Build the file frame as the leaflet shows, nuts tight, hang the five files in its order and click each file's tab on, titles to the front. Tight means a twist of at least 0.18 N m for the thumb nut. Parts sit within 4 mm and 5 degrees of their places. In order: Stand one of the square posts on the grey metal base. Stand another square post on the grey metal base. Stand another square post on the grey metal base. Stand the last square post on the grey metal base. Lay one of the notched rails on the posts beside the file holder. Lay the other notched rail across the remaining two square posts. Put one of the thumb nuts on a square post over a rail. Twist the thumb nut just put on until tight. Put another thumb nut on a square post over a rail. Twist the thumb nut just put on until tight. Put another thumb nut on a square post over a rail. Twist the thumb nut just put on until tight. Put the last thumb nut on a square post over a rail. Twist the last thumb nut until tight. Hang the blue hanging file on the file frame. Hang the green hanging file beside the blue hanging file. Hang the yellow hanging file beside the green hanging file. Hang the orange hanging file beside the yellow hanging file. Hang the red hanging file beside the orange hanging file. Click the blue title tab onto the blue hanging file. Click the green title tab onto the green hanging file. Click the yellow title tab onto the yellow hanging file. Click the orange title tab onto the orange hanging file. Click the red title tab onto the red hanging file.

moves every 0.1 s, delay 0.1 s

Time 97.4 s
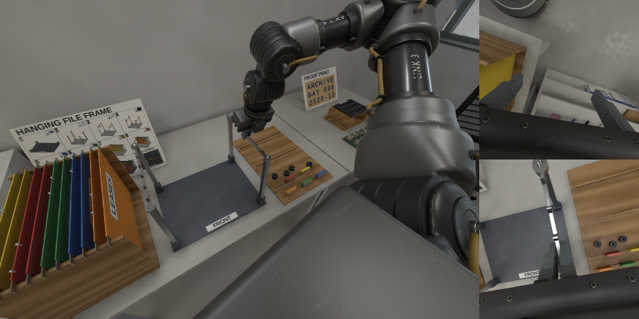C547 R504598373483594530588500548006e572514361 L356586236500600500421500439110e367499177 E462547

hold
hold
hold
R500500500500500500523
hold
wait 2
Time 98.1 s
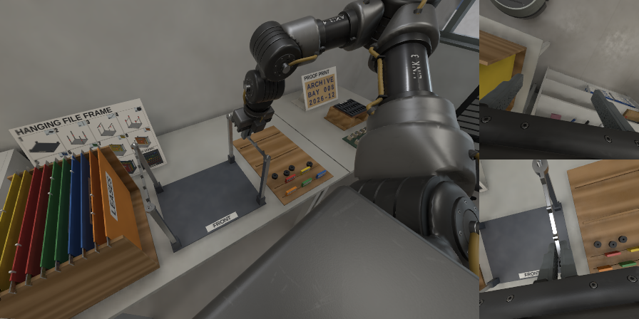C547 R504598373483594530588500548028e572514361 L356586236500600500421500439110e367499177 E462547

hold
hold
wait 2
R502487501
R505474502499501500508
R516468508497504500500
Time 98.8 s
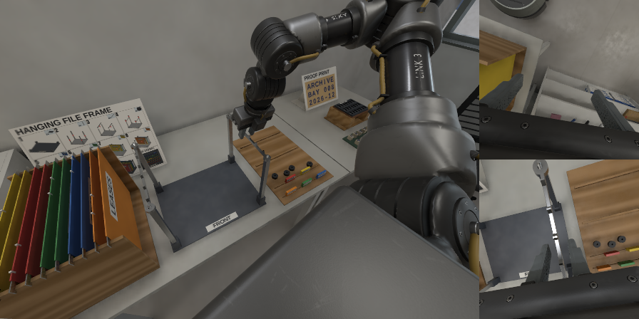C547 R505593373483594530588500548029e574512359 L356586236500600500421500439110e367499177 E462547

R530471514495508500500
R542480520493512500500e537505487
R548491523492514500500e535505486
R548505524491514499500e530510489
R546515522491515499500e524517494
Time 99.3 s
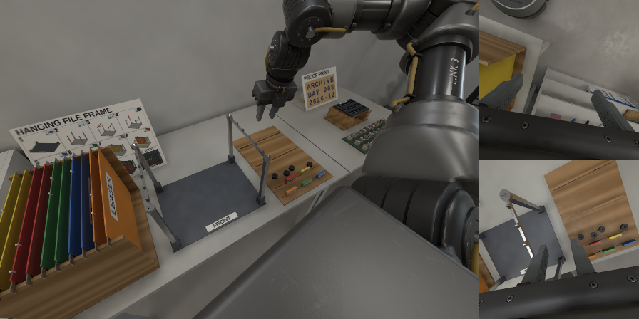C547 R524586383488597521595505530037e591515353 L356586236500600500421500439110e366499177 E462547

R540527519492515498500e517521499
R536536518493515498500
R533543516493514498500
R532544516493514498500
R530543514494513497500
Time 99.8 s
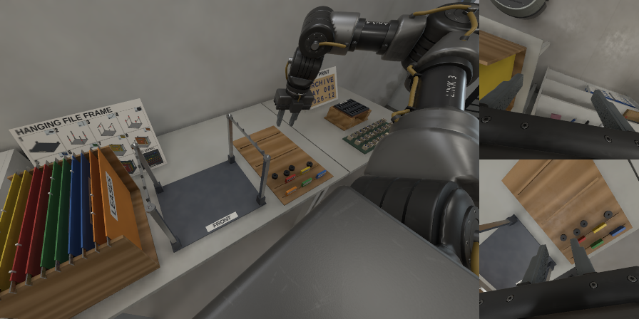C547 R543603392494599509600505504037e597526353 L356586236500600500421500439110e367499177 E462547

R530543513494513497500
R532543511495512497500
R535542508496510498500
R538541503497507498500e516529495
R540539498498505499500e520531491
